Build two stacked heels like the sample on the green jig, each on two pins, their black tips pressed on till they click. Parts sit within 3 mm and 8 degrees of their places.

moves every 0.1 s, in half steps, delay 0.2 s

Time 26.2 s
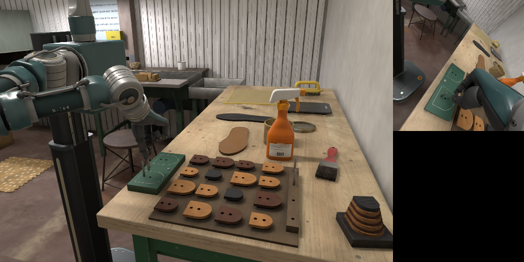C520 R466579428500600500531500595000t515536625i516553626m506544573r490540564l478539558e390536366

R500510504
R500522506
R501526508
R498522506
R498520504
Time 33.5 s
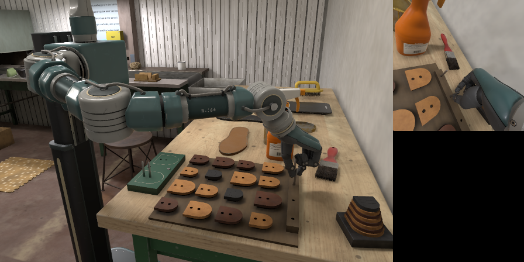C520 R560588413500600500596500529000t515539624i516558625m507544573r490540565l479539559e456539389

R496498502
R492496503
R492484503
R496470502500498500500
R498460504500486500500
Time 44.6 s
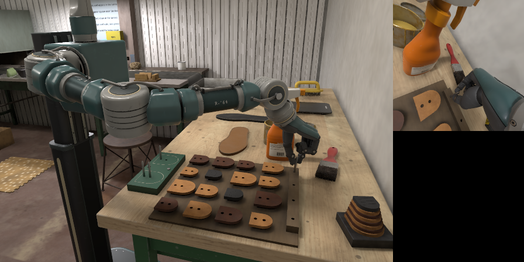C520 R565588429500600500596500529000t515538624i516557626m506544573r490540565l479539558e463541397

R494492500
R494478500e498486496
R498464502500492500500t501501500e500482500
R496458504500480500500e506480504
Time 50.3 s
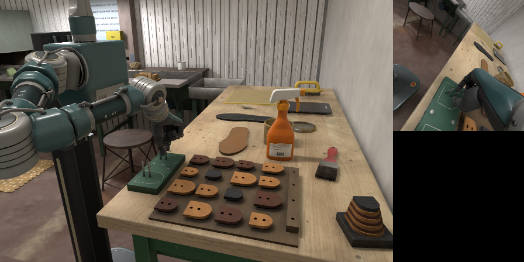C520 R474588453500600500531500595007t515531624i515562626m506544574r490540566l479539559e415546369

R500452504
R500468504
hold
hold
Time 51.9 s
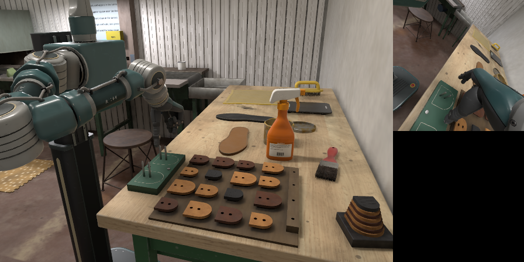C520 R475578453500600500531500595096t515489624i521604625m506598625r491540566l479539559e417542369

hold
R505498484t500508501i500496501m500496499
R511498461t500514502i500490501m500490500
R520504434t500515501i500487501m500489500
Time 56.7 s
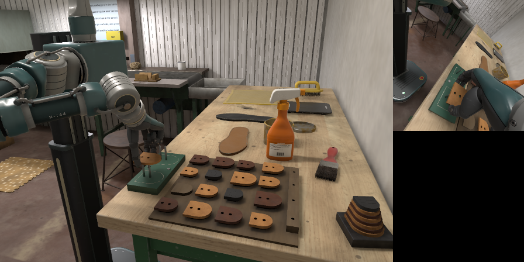C520 R463582429500600500528500596055t515511624i524581626m506581625r490542556l478541551e388539366

R500514502
R498526502
R498538502500502500500
R498546502
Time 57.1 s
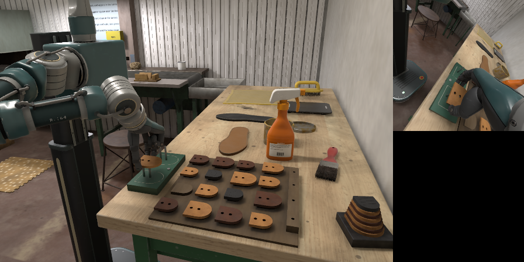C520 R463585429500600500528500596055t515511624i524581626m506581625r490542556l478541551e388539366

R498542504500504500500e496504502
R498528504e496496500
Re496496500
hold
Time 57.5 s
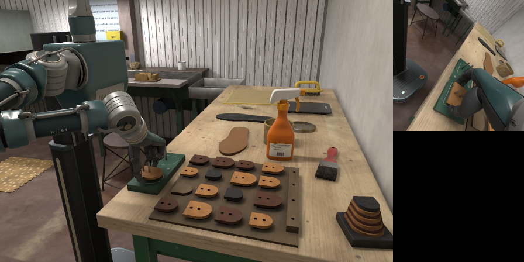C520 R463594429500600501530499595055t515511624i524581626m506581625r490542556l478541551e387541367

hold
Rt502512499i499494499r500501499
Rt501506500i499497500m500496500r500501500
Rt499500500i501500500m500500501r500499500
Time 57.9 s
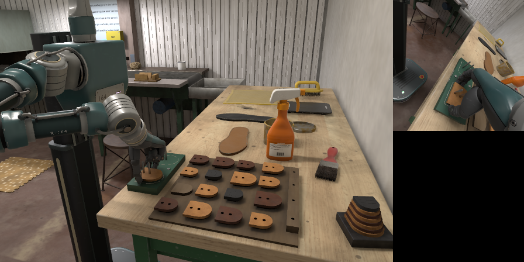C520 R463594429500600501531499595055t515511624i524581626m506581625r490542556l478541551e387541367

Rt499499500i500501500m500501500r500499500
Rt499499500i500502500m500502500
Rt500499500i500503500m500503499
Rt500498500i500503500m500503500
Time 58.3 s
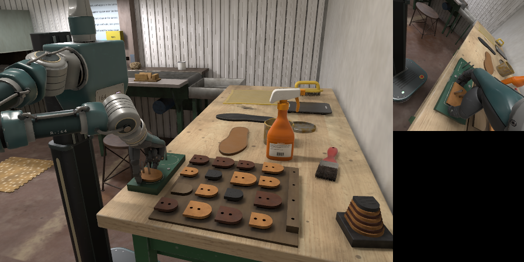C520 R463594429500600501531499595058t515509624i524582625m506582626r490542556l478541551e387541367

Rt500496500i500505500m500506500r500499502l500500502
Rt500497500m500504500r500499506l500499503
Rm500504500r500499505l501498506
Rm500501500
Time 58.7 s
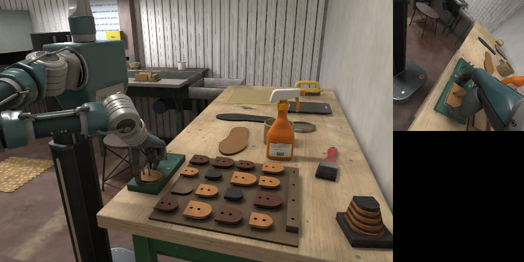C520 R463594429500600501531499595066t515506625i524587626m506587625r490541558l478541552e387541367

R500486502r500500502l500500503
R500464502r500500502l500500502
R508442499t500503500i500499500m500499500r500500504l500500502
R520428497t500507500i500497500m500496500r500500501l501500500
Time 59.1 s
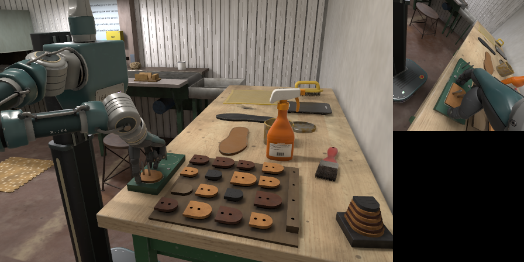C520 R463593428500600501530499595068t515505624i524588626m507589625r490540563l478540557e387541367

R545440487t500502500i500499500m500499500r500500502l501500501
R578466473t500498500
R602492461
R609500458e586510504
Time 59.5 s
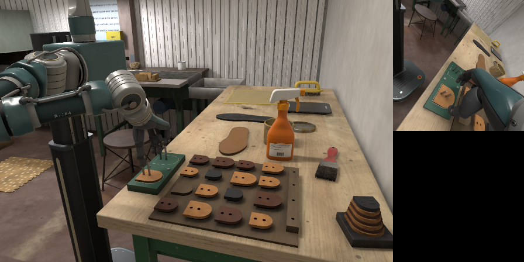C520 R469580426500600500530500595062t515509625i524587626m506587625r490540565l479539559e391539366

R608502460
R608502460
R606508461498502500500
R605514459
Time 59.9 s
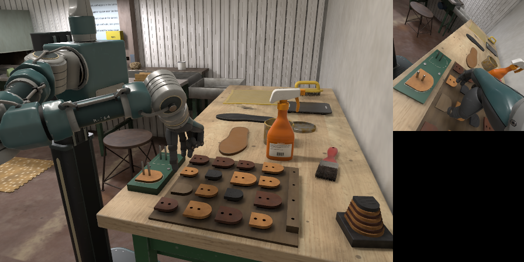C520 R491580418500600501530499595066t515506625i524587626m506587625r490540566l479539559e409541367

R605520459
R605524459e591504536
R606526461e595498544
R604528461
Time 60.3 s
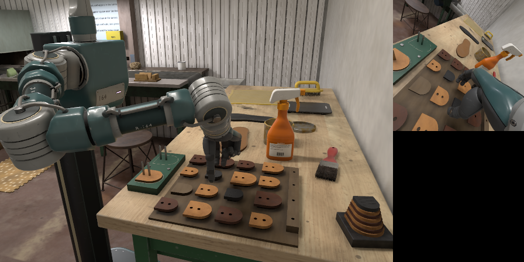C520 R513584409499600501531499595066t515506625i524587626m506587625r490540566l479539559e427544372

R592524466
R570520473
R543512483
R518504493
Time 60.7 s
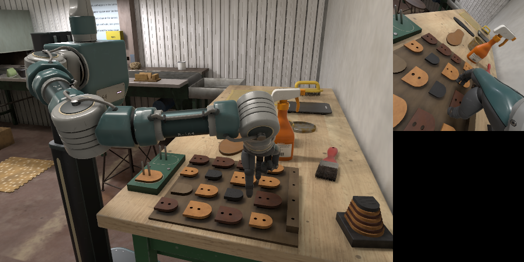C520 R533589401499600501531499595066t515506625i524587626m506587625r490540566l479539559e446544382

hold
hold
hold
R498514504
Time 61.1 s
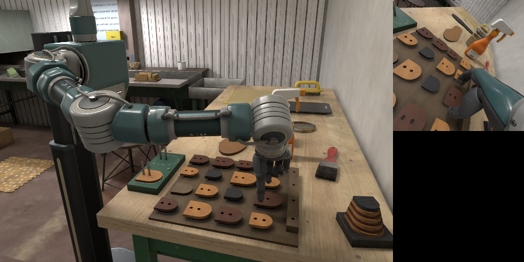C520 R537590400500600501531499595066t515506625i524587626m506587625r490540566l479539559e452543387

R498526504t500502500i500498500m500498500
R498534504t500504500
R498528504t500502500m500498500
R498520504t500504500i500495500m500495500
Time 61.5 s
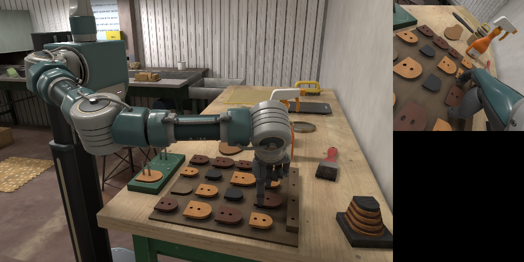C520 R537593400500600500531500595064t515507625i524586626m506586625r490540566l479539559e452544387

Rt500504500m500495500
Rt500504500i500495500m500495500
Rt500504500i500496500m500496500
R498500502t500503500i500499500m500499500
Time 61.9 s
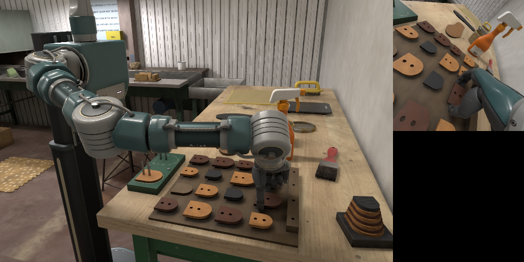C520 R537597400500600500531500595055t515511625i524581626m506581626r490540566l479539559e453546387

Rt500508499i499497499m500497499r500500498l500500498
Rt500512499i499496500m500496499r500500497
R498498504i499495500m500495499r500500497l501500497
Rt501512499i500493500m500493499r500500497
Ri500493499r500500497l501500498
R496498504r500500497l500500498
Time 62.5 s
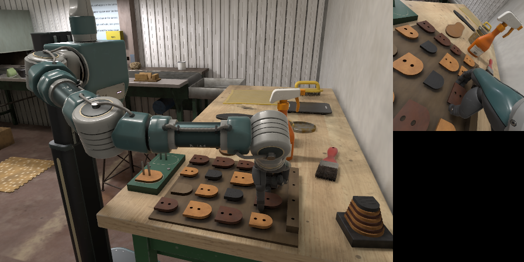C520 R537597400500600500531500595053t515513624i523580626m506581625r490540563l479539557e453546388

hold
Rr500501497l500500498
hold
Rr500501497l500501498
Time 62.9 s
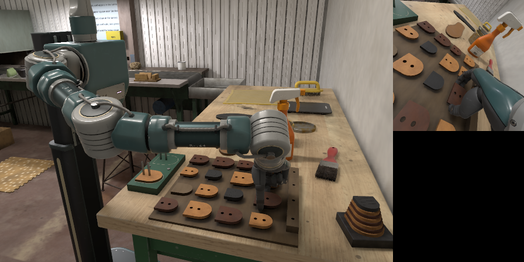C520 R537597400500600500531500595052t515512624i524580625m507580625r490540560l479540555e452547387

R498486504
R496468504
R479454512r500501499l500501499e483482479
R449454522e451486457
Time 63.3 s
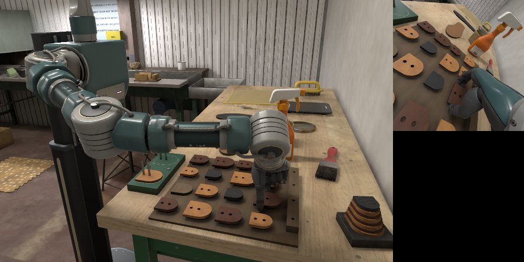C520 R537596400500600500531500595052t515512624i524580625m507580625r490541557l479540552e452546387

R420462534e422492443
R403472541
R397480545
R397482545
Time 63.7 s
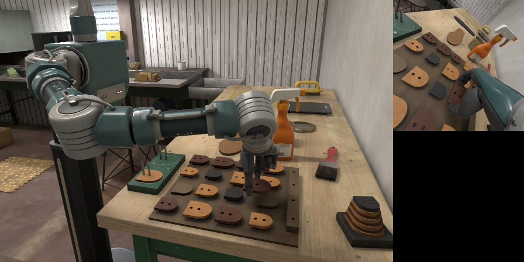C520 R528588403500600500531500595052t515512624i524580625m507580625r490542556l478541551e443544379

R399482545
R399482543
R399482543e416488476
R397482543e416484480
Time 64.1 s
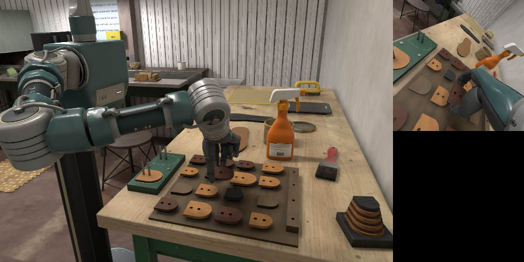C520 R508584412500600500531500595052t515512624i524580625m507580625r490542556l478541551e424544371

R397482545e415482484
R399486545
R399490543
R399496543
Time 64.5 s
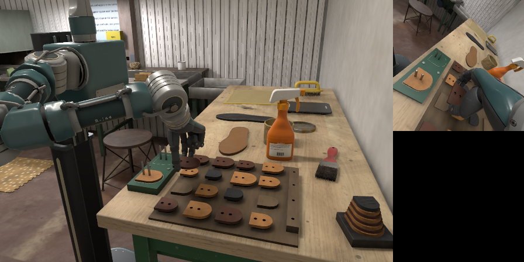C520 R487581420500600500531500595052t515512624i524580625m507580625r490542556l478541551e407541367

R412504538
R438514528
R467518516
hold
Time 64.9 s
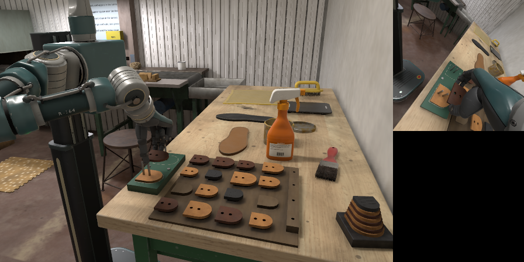C520 R467580428500600500531500595052t515512624i524580625m507580625r490542556l478541551e391538366

hold
R498498502
hold
R498500502
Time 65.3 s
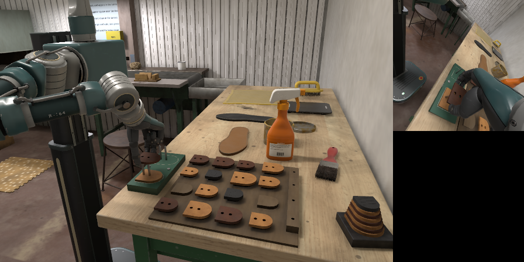C520 R463582429500600500531500595052t515512624i524580625m507580625r490542556l478541551e388538366

R500504502
R500508500
R498510500
R498514500
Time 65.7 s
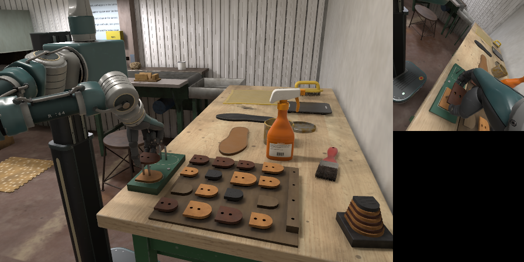C520 R463582429500600500531500595052t515512624i524580625m507580625r490542556l478541551e387538366

R498524502
R500534504
R500540504
R498538502
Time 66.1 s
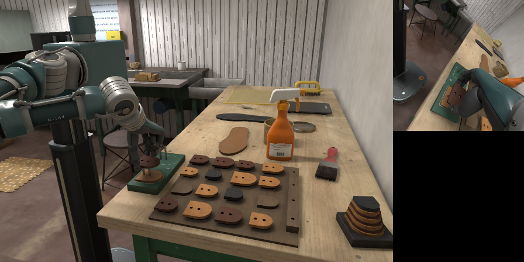C520 R463586429500600500531500595052t515512624i524580625m507580625r490542556l478541551e387539366

R498524502
hold
hold
hold
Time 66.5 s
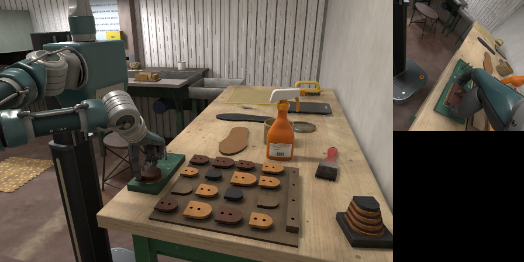C520 R463593429499600500531500595052t515512624i524580625m507580625r490542556l478541551e387541367

hold
hold
R500500502
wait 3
Rt501506500i500497500m500497500
Rt499500500i500499500m500499500
Rt500499500i500501500m500501500
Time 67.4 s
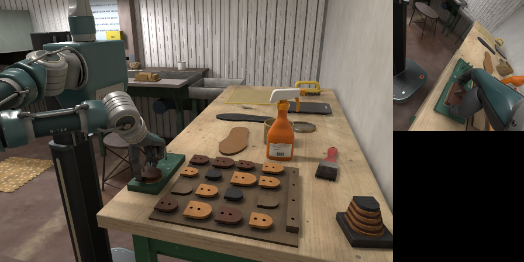C520 R463593429500600500531500595052t515512624i524580625m507580625r490542556l478541551e387541367

Rt500499500i500502500m500502500
Rt500499500i500503500m500503500
Rt500498500i500503500m500503500
Rt500496500i500505500m500505500r500499504l500499501
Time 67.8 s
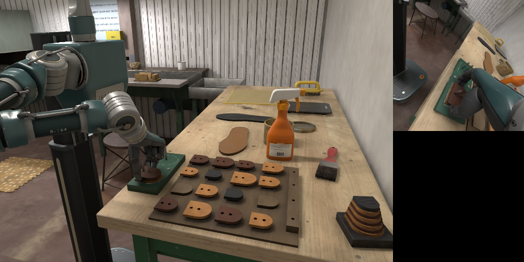C520 R463593429500600500531500595056t515510625i524581625m507582626r490542556l478541551e387541367

Rt500497500l501498505
Rr500497504
Rr500499505l500499503
R500488502l500500502
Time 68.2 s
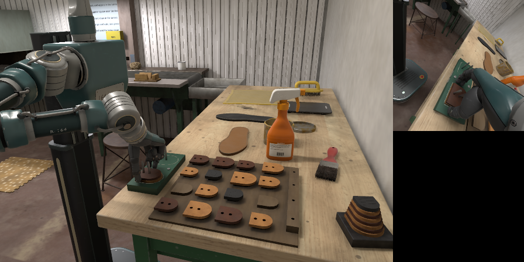C520 R463593429500600500531500595065t515507625i524586625m507587626r490541560l479540554e387541367

R500468502r500501503l500500502
R504448498t500502500i500499500m500499500r500501503l500500503
R511434489t500507500i499496500m499496499r499500500l500500501
R528444470t500502500i500499500m500499500r499500501l500500501e516484497
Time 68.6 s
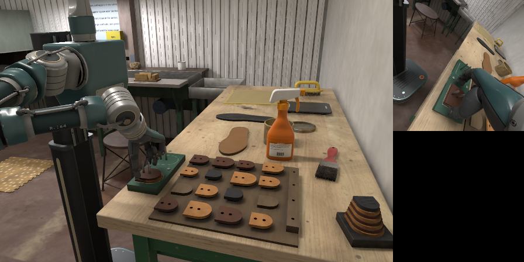C520 R463589429500600500531500595065t515507625i524587625m507587626r491540564l479539558e387540367

R550468446t500499500r500500501e526494496
R565494429e538500497
R571508423i500501500
R571514423
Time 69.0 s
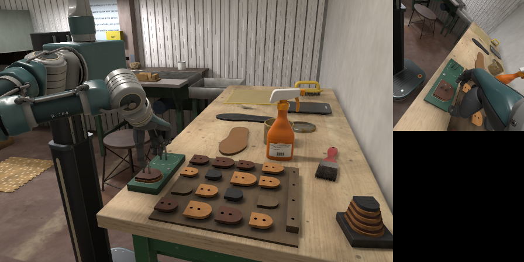C520 R470580420500600500531500595061t515509625i524585625m507585626r490540566l478539559e390538366

R569520425
R567526427
R563532429
R556530438
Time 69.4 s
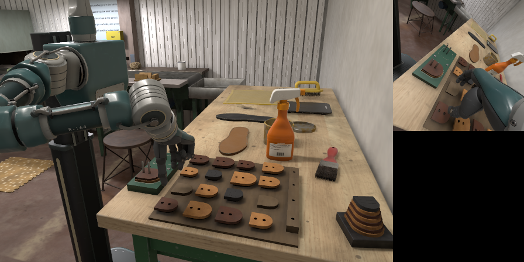C520 R485583405499600501531499595062t515508625i524586625m507586626r490540566l478539559e400540366

R543524453
R526514472
hold
hold
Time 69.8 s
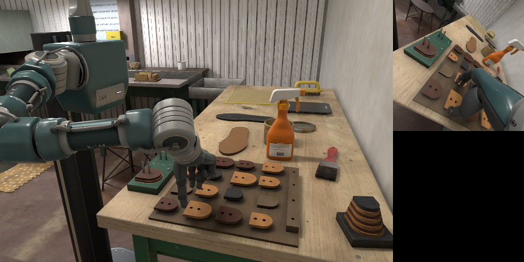C520 R496589393500600501531499595062t515508625i524586625m507586626r490540566l478539559e410544367

R498500504
hold
hold
hold
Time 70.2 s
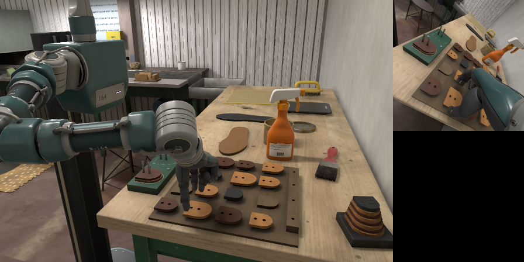C520 R496590392500600500531500595062t515508625i524586625m507586626r490540566l478539559e411544368

R500512500
R500526498t500502500i500498500m500498500
R500534498t500504500r500500499
R500530500t500501500r499500500e504506502
R500520502t500504500i500495500m500495500e502500500
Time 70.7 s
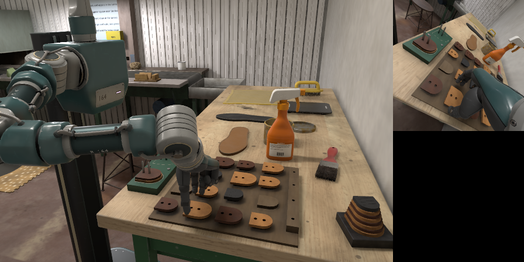C520 R496592392500600500531500595062t515508625i524585625m507585626r490540566l478539559e411545368

Rt500504500i500495500m500495500
Ri500495500m500494500
R498498504t500499500i500496500r501500500
Rt500504500i500499500m500498500
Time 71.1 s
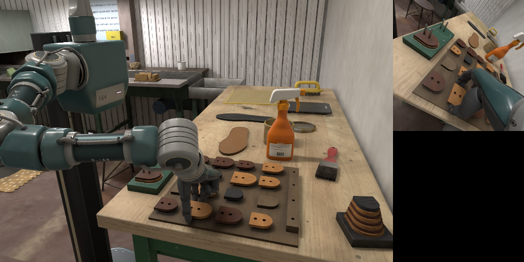C520 R497597391500600500531500595053t515513625i524581625m507580626r489540566l478539559e411546368

Rt500510499i499498500m500497499r500500497l501500498
Rt501514498i499497499m499496498
R498486502t501512498i499495499r500500497l501501497
R496464504t501512498i500493499m500493498r500500497
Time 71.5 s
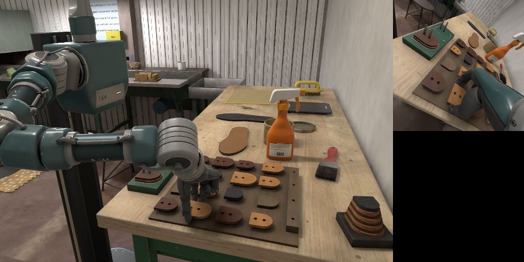C520 R497597392500600500531500595051t515513625i524579626m507579626r490540565l478539559e411546368

R483446521t500511499m500492499l501500498
R459444549r500500497l500500498
R439450572m500493499l500500498
R428456583m500494499r500501497l500500498
